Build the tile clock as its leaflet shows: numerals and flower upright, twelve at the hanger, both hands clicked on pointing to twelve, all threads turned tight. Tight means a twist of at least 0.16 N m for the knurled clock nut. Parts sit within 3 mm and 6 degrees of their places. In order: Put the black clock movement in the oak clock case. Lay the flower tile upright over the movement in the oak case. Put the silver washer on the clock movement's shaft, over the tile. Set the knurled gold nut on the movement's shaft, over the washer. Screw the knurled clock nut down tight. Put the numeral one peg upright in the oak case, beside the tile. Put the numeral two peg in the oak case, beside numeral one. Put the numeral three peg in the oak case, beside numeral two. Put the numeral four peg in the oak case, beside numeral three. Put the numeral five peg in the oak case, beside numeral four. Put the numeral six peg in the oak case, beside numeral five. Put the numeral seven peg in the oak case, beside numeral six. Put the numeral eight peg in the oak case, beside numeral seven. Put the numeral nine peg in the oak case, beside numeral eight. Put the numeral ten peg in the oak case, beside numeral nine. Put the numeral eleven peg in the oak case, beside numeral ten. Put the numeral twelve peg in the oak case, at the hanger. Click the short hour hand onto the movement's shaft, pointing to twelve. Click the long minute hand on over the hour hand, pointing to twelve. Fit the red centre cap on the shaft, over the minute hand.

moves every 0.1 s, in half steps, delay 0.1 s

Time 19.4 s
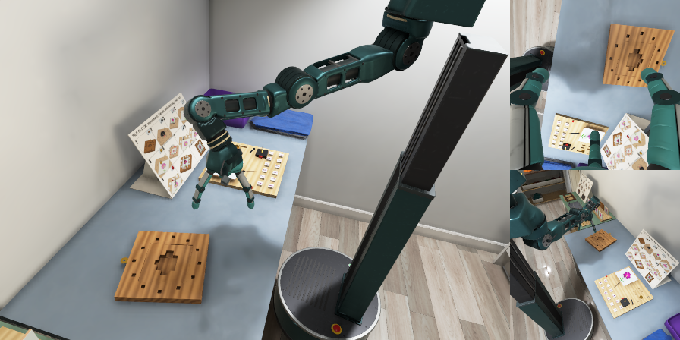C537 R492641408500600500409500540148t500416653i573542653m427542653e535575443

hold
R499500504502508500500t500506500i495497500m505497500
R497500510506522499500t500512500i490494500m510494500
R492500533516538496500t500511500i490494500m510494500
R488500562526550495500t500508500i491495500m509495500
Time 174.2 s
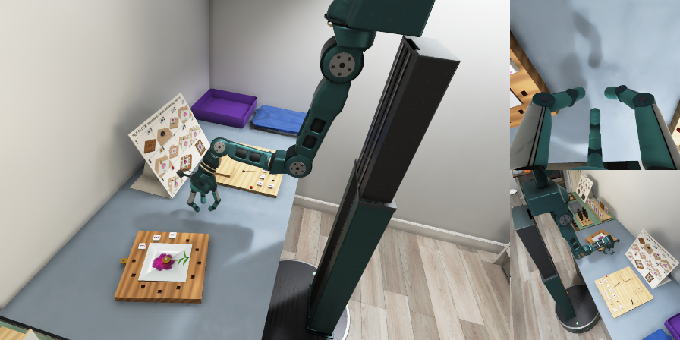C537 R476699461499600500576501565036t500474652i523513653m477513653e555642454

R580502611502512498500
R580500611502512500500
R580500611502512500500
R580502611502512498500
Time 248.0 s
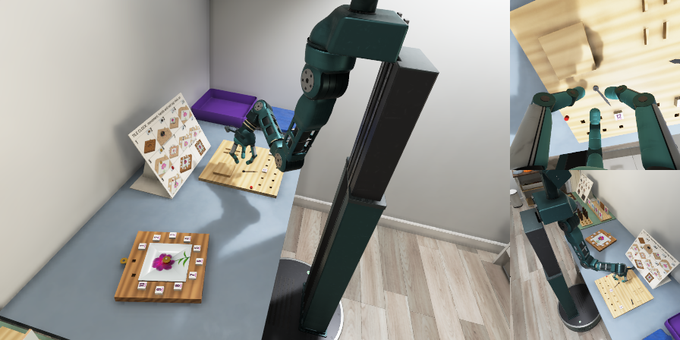C537 R510694532498600502589501546036t500473653i523513652m478513652e548653479

R589500602508514499500
R589502602506512497500
R584512592500504496500
R577524581490492497500
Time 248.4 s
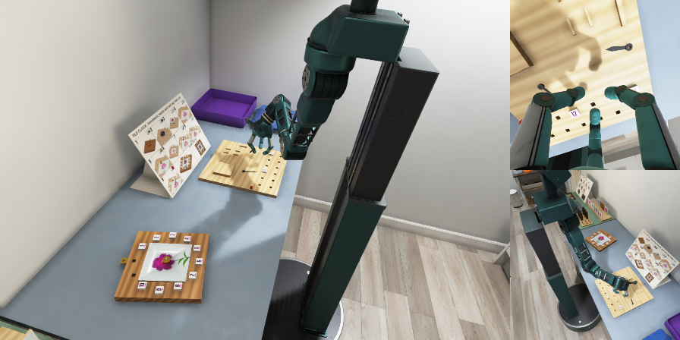C537 R530695553499600506593498537036t500473653i523513652m478513652e553647494

R560532561488488498500
R534538534
R514542512
R502538502
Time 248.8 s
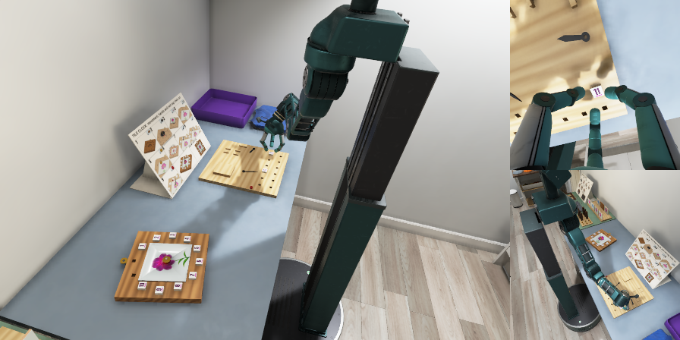C537 R541703564500600499590500543036t500473653i523513652m478513652e556639506

R500528500
R500514500
hold
hold
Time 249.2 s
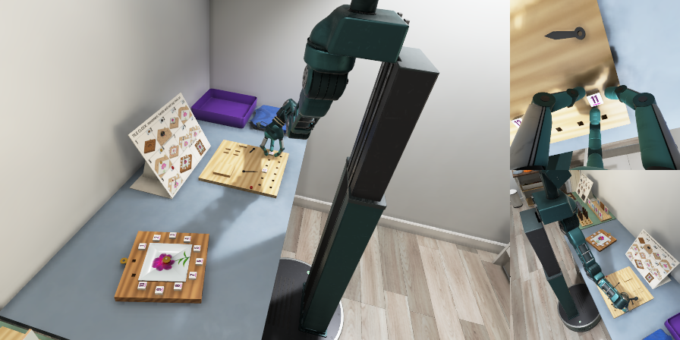C537 R541707564500600500590500543036t500473653i523513652m478513652e556639507

Rt500505500i496498500m504498500
hold
Rt500506500i496498500m504498500
Rt500506500i496498500m504498500
Rt500506500i496498500m504498500
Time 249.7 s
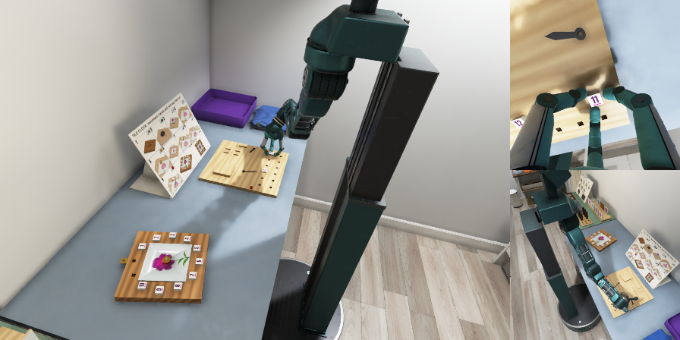C537 R541707564500600500590500543027t500478653i519511652m481511652e556639507

Rt500501499i496498500m504498500
Rt500502499i499500500m501499500
Rt500506498i496498498m505497498
R500504500t500510497i492495496m508495496
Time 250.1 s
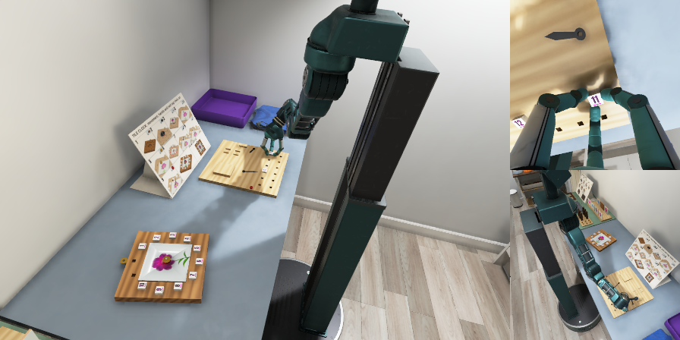C537 R541707564500600500590500543024t500479653i517510653m483510653e556639507

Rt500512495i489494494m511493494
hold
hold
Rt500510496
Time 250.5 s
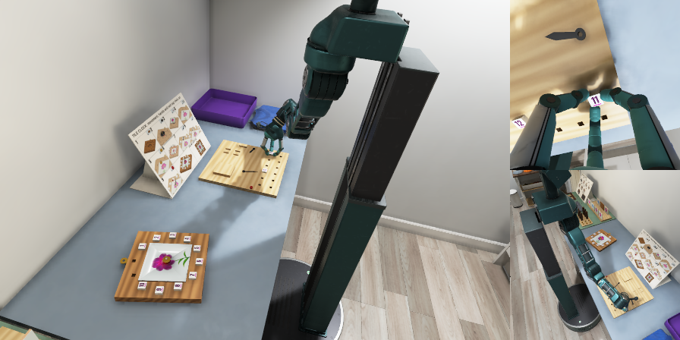C537 R541707564500600500590500543021t500480653i515509652m483510652e556639507

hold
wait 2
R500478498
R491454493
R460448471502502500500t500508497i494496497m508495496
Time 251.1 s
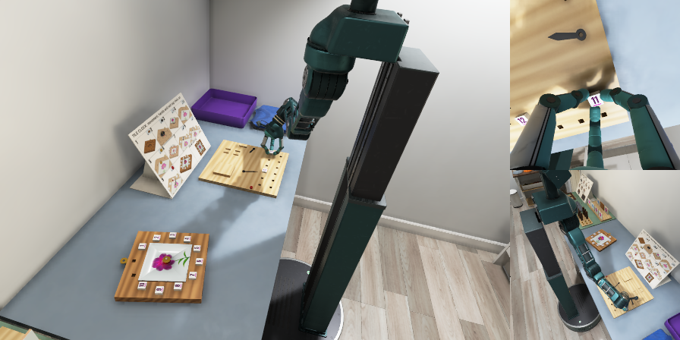C537 R540702564500600500590500543021t500480653i515509652m483510652e556640505

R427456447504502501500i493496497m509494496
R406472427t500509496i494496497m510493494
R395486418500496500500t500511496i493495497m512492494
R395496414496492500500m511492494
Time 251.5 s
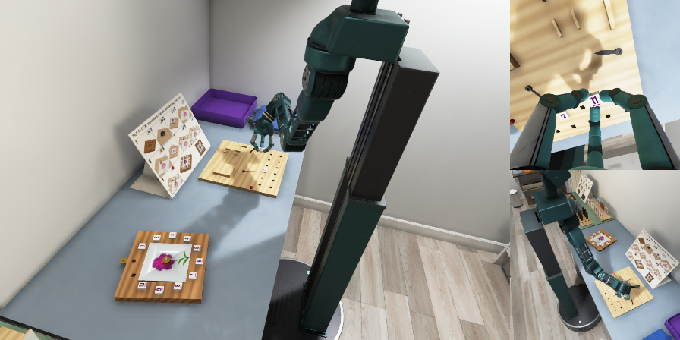C537 R521696550500600503590499543020t500481653i514508651m483510652e549648492

R396500412496490500500m511492494
R400502410496492500500m511492494
R402500409498494500500t500510495m511492494
R404500405m511492494
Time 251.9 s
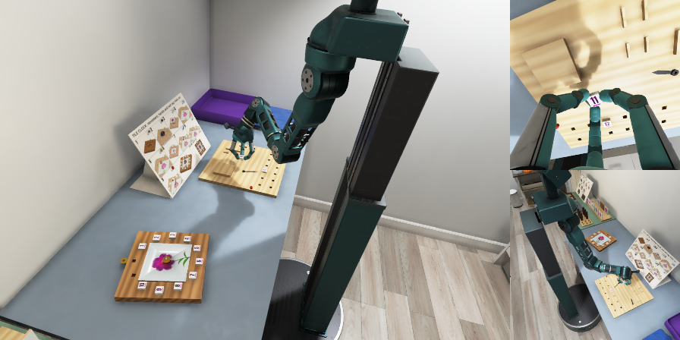C537 R499696530501600501587499549020t500481653i514508652m483510652e542652481

R405500403500496502500m511492494
R409500402498494502500m511492494
R413500400498494502500m511492494
R415500398498496502500m511491494
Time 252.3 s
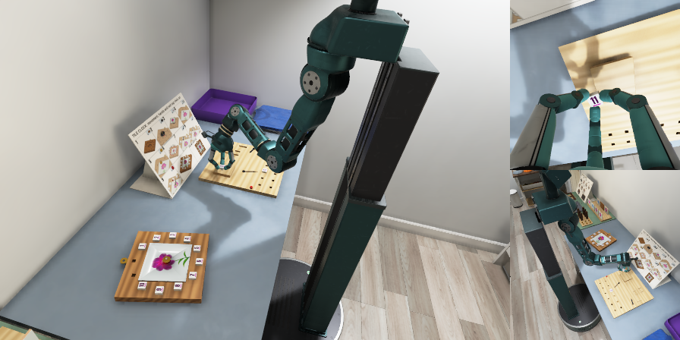C537 R478696509501600501586499552020t500481653i514508652m483510652e538654472

R418500395500496502500m511491494
R422500391500494502500m510491494
R424500389m510491494
R428500388498496500500m510491494
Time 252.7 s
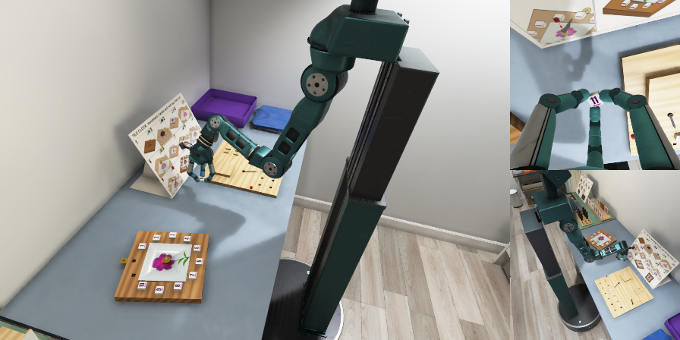C537 R461696485501600501584499555020t500481653i514508652m483510652e533654465

R432500388498494500500m510491494
R435500383498494502500m510491494
R439500381498496502500m510491494
R443500378500496502500m510491494
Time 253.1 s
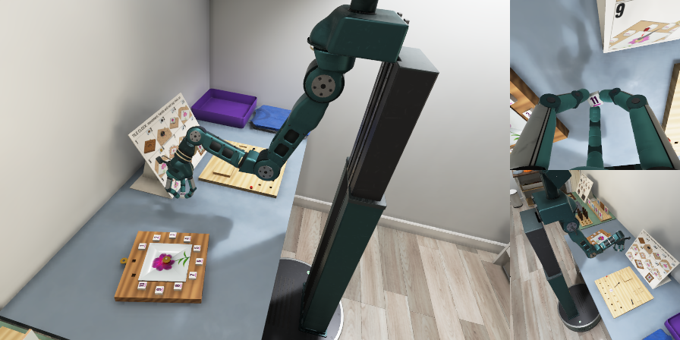C537 R447696459501600500582499558020t500481653i514508652m483510652e525652458

R447500378500494502500m510491494
R454500375498494502500m510490494
R458498372498496500500i493496497m510490494
R462498372500496500500m510490494
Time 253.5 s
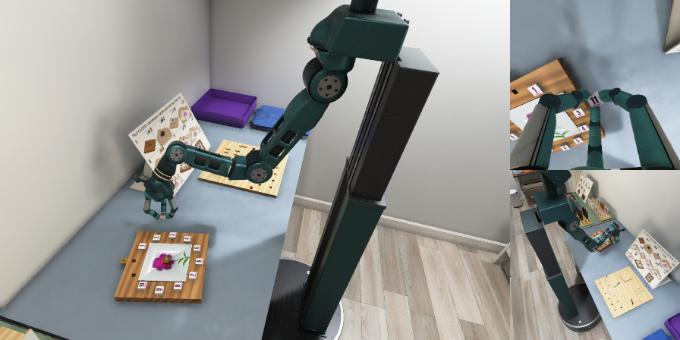C537 R436696431501600500579499561020t500481653i514508652m483510652e515647449

R466500371500494502500m510490494
R472500370498494502500m510490494
R478500372498494502500m510490494
R483506379m510490494
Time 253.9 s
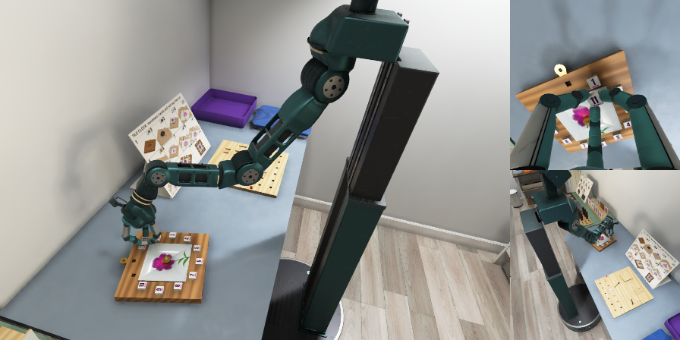C537 R430696403501600501577499564020t500481653i514508652m483510652e505639436

R489514393498496500500t499510496i494496497m510490494
R493522426t499510496m510490494
R495526460t499510496m510490494
R498518486500500502500t499510496m510490494
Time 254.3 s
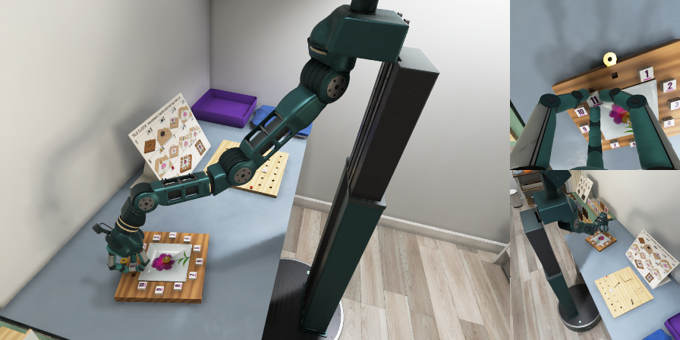C537 R428700385501600500575499566020t500481653i514508652m483510652e499630425

Rt499510496m510490494
Rt499509496i496498498m509491495
Rt499507497i498499499m507492496
R500502502t499508497m507492496
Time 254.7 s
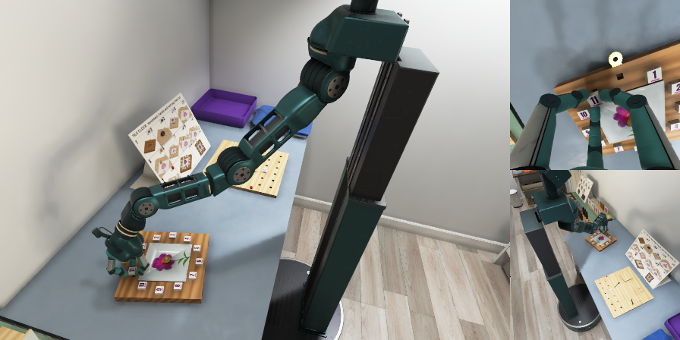C537 R428701385500600501575500566021t500481653i515509652m483510652e499630425

Rm508492496
R500502502498502500500m508491495
R500504500498508500500m508491495
R500510500498508500500m508491495
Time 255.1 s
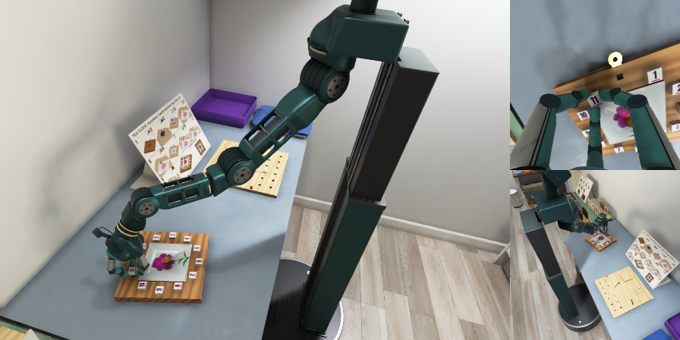C537 R428702385500600500577500564021t500480653i515509652m483510652e499630425

R498512500500504500500m508492495
R500512502m508492495
Rm508492495
Rm508492496
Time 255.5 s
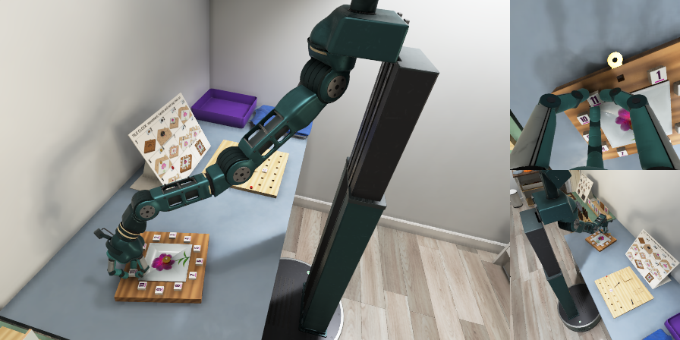C537 R428704385500600500578500562021t500480653i515509652m483510652e499630425

Rm508492496
R500500500m508492496
R500500500m508491495
Rm508491495
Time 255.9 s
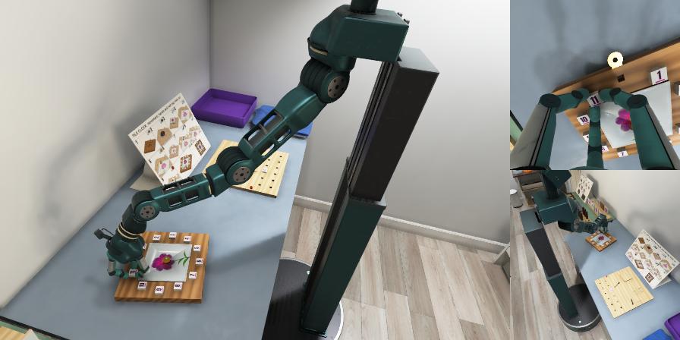C537 R428704385500600500578500562021t500480653i515509652m483510652e499629425

R500502500m508491495
R500506500m508492495
Rm508492495
R500502500m508492496
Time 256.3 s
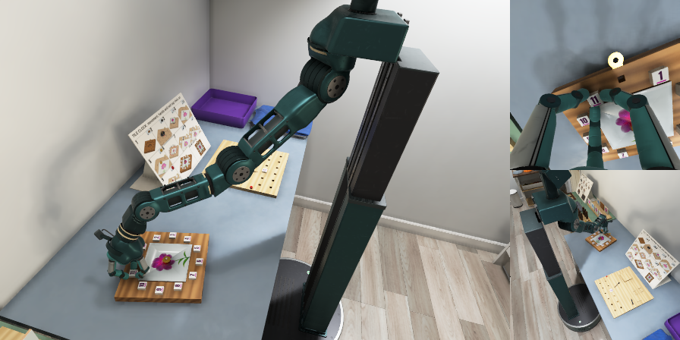C537 R428705385500600500578500562021t500480653i515509652m483510652e498629425

Rm508492496
Rm507492496
Rm507492496
Rt500504498i498499499m503496498
Rt500499500i499500500m501500500
R500498500i501501500m499500500
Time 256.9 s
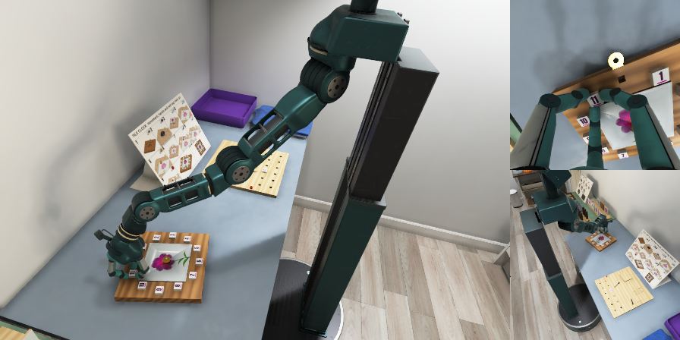C537 R428705385500600500578500562022t500480653i515509652m483510652e498629425

Rt500499500i502501500m498501500
R500496500t500499500i502501500m498501500
Rt500498500i503502500m497501500
R500486502t500495499i505503500m495503500
